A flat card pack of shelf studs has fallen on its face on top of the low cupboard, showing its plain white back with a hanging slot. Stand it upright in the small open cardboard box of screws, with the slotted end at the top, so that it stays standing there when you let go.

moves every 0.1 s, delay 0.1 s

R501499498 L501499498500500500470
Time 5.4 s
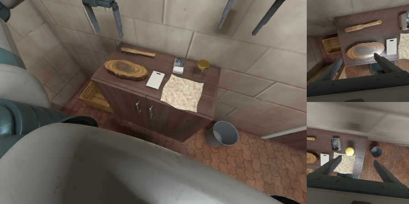C562 R587574376500600500593500463128e615520296 L440590398500600500593500463128e378536341

L507500497499500501500
L516503494497500501500
L530507490494500502500
L543511487492500503500
L555515484490500504500
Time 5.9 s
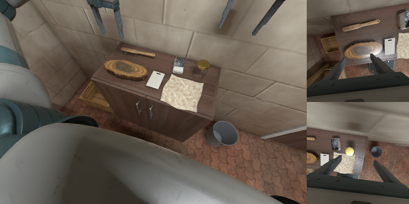C562 R587574376500600500593500463128e615520296 L448593396498600495593500464098e384536345

L563518481489500505500e557500532
L566520479488500505500
L568522478488500505500
L567524477487500505500
L566528477487500505500
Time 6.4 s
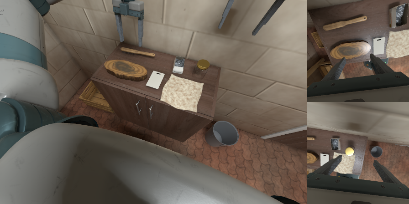C562 R587574376500600500593500463128e615520296 L473601389491597479593500464098e407537357

L564532477487500505500e572518521
L561537477487500505500
L555543477488500505500
L549549477488500504500
L539553479489500504500
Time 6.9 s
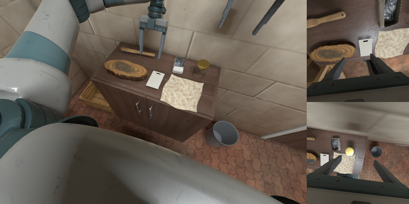C562 R592573375500600500592500461128e618519295 L501615382484591462592500461098e438545367

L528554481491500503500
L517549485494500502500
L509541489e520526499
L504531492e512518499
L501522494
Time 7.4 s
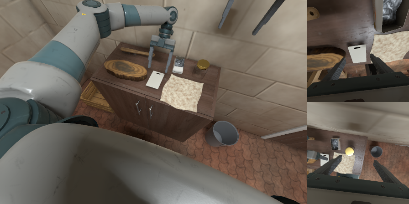C562 R592573375500600500592500461128e618519295 L509634376480586454592500461098e449558367

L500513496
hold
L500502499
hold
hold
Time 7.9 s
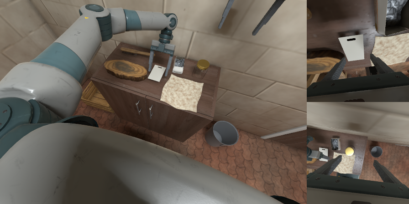C562 R592573375500600500592500461128e618519295 L509638376481587454592500461098e449560366

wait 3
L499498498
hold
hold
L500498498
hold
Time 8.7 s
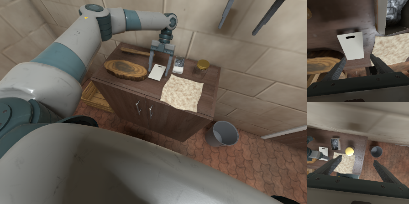C562 R592573375500600500592500461128e618519295 L509637376481587454592500461098e449559366

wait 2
L501496504
L502493511502500499500
L505491522503500499500
L507492530505501498500
L507497533505501498500
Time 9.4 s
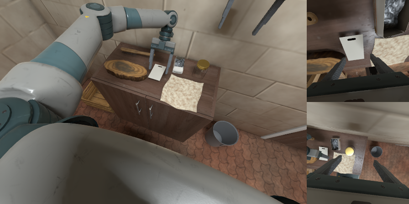C562 R592573375500600500592500461128e618519295 L510635381482588456592500461098e452558366

L507502532505501498500
L505506525504500499500
L503507517503500499500
L502505509
hold
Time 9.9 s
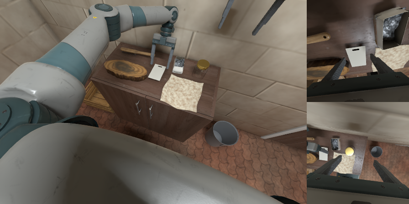C562 R592573375500600500592500461128e618519295 L513637391483590460592500461098e458559366

hold
L500499499501500500500
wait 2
L499499499
L499501499
L499504498
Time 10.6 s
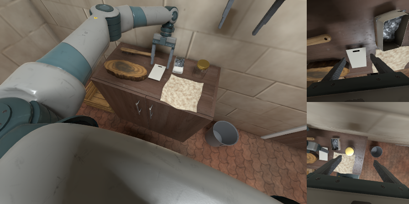C562 R592573375500600500592500461128e618519295 L513638392483591461592500461098e458559366

L499506498
L499506498
L500506498
L500506498
L500506497e506502499
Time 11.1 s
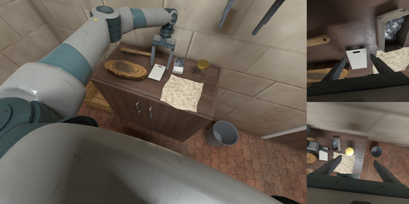C562 R592573375500600500592500461128e618519295 L513640391483591461592500461098e458561366

L499506497
L499506498
L499506498
L499506498
L499506498
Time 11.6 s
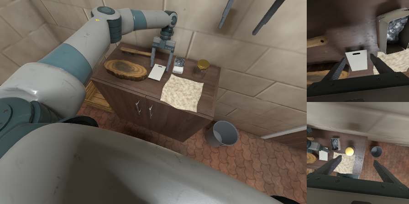C562 R592573375500600500592500461128e618519295 L513643391483591461592500461098e458561366

L499505498
hold
hold
L500500498
L500499498500500500474
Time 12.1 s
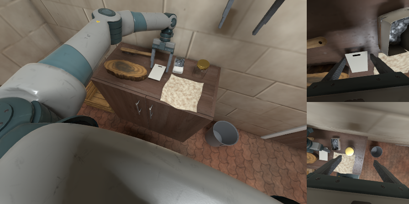C562 R592573375500600500592500461128e618519295 L512645391483591461592500461098e458562365

hold
hold
hold
hold
hold
L499491499
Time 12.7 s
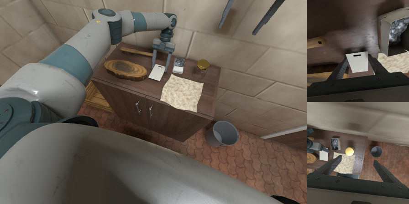C562 R592573375500600500592500461128e618519295 L512645391483591461592500461078e458562365

L500483499501501499500
L501474500503503496500
L502468500505506491500
L504462502506509487500
L505459502507512484500
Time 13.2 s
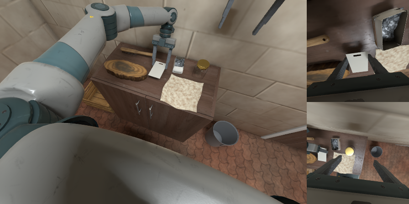C562 R592573375500600500592500461128e618519295 L513636391488593466590495456078e451557366

L508458504508513483500e468478500
L508459504509513482500e468479500
L510461504509513482500
L511464504509514482500
L513466504510514482500
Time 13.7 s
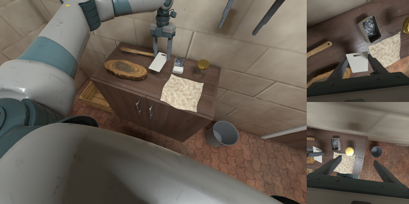C562 R592573375500600500592500461128e618519295 L517621393507597478577481439078e438549367

L513468504510514481500
L514471505510513481500
L514473505509513481500
L515475505509513482500
L515477504509513482500
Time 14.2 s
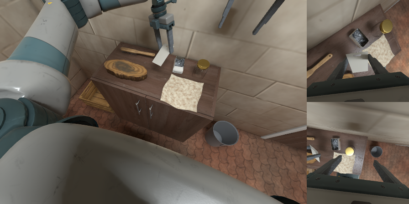C562 R592572375500600500592500461128e618519295 L522609395528595487558472423078e427548366

L516480504510513482500
L516482504510513482500
L517484504510514481500
L517486504509514481500e487513496
L517488503509514481500e491517497
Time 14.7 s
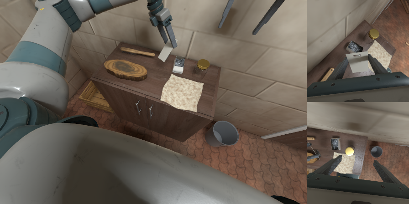C562 R592572375500600500592500461128e618519295 L529603397549586491535471411078e420552364

L517490503510513482500e490517496
L517493502510513482500
L517494502510513482500
L517496502510513481500
L516499502510513481500
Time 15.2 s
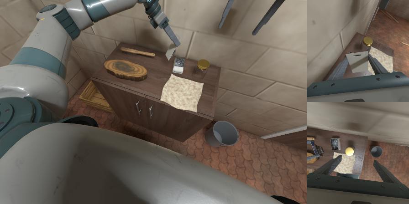C562 R592573375500600500592500461128e618519295 L536600399568573490511477403078e416560363

L516501501510513481500
L515503500509513481500
L515505499509513482500
L514507498509513482500
L513508498509512483500
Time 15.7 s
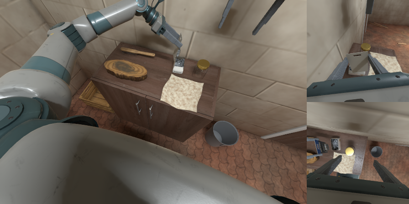C562 R592573375500600500592500461128e618519295 L542602399582555484488489401078e417573360

L511509497508510485500
L509509497507508488500
L508510497505506492500
L506509497
L505509498501501498500
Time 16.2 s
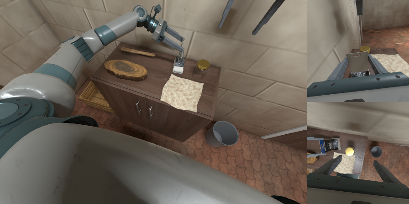C562 R587573375500600500593500463128e615520296 L539607398588543480478500402078e416585355

hold
L502502498
hold
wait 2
L500501499
L500504499500501500500
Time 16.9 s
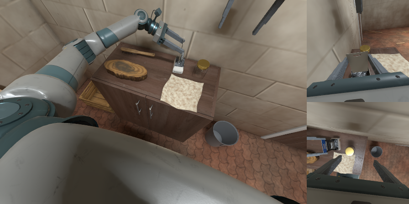C562 R592573375500600500592500461128e618519295 L546608398588542478476500403078e421585358

L500506499
L501506499
L501506499
L500506499
L500506499501501500500
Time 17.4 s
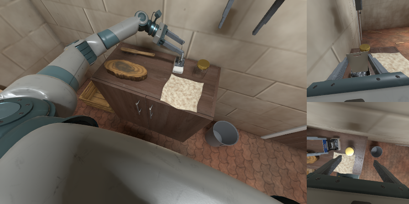C562 R592573375500600500592500461128e618519295 L546611398588542478475500403078e422587358

L500506499e506501501
L500506499
L500507500
L500507500500500500500
L500507499
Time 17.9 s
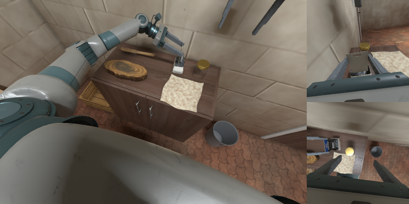C562 R592573375500600500592500461128e618519295 L546614399588543477474500403078e423588357

L500506498
L500506498
L501507498
L501507499
L501507499
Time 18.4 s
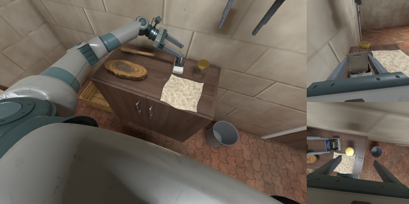C562 R592573375500600500592500461128e618519295 L546617399587543477474500403078e423589357

L500506499
L500506499
L500506499
L500506499
L500506498
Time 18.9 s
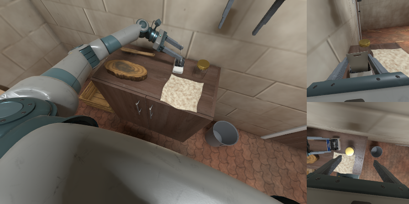C562 R592573375500600500592500461128e618519295 L546620399587543477474500403078e424591356

L500507498
L500507498
L500507499
L500506499
L500506499
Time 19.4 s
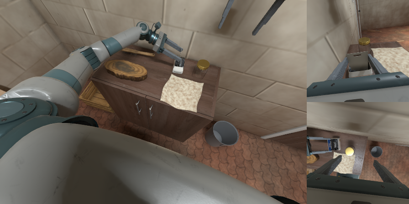C562 R592573375500600500592500461128e618519295 L546623399587543477474500403078e425593356

L500506499
hold
L500499499
hold
hold
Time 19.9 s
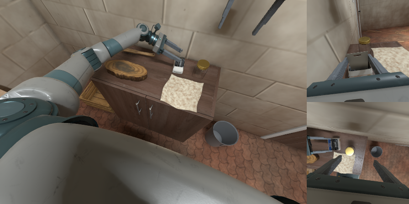C562 R592573375500600500592500461128e618519295 L546624399588542477475500403078e425593356

hold
hold
hold
L500499498500500500524
hold
hold
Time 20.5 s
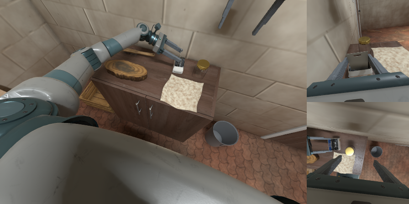C562 R592573375500600500592500461128e618519295 L546624399588542477475500403100e425593356

hold
L500498499
L499498499
L497497500
L491494501
L485490503
L474483505
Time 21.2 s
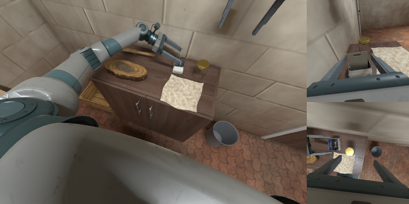C562 R592573375500600500592500461128e618519295 L544623399588542477475500403102e423593355

L465476507
L456468509
L452463510e472479500
L455462509
L462465507
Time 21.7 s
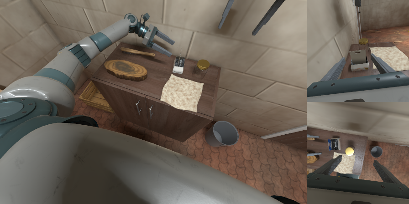C562 R592573375500600500592500461128e618519295 L528612404588542477475500403102e412586355

L472472504
L481479503
L489488501
hold
hold
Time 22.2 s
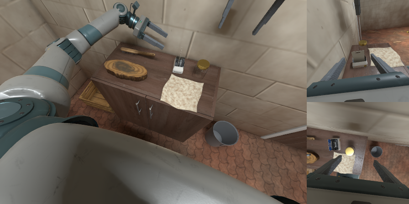C562 R587573376500600500593500463128e615520296 L514605404588542479477500403102e403583351

hold
hold
hold
hold
L501498498
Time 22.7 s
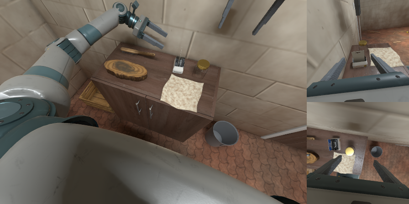C562 R587573376500600500593500463128e615520296 L514605404588542479477500403102e403583351

hold
hold
hold
hold
hold
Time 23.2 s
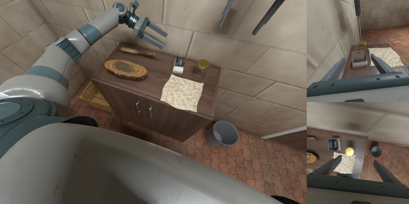C562 R587573376500600500593500463128e615520296 L514605404588542479477500403102e403583351

done
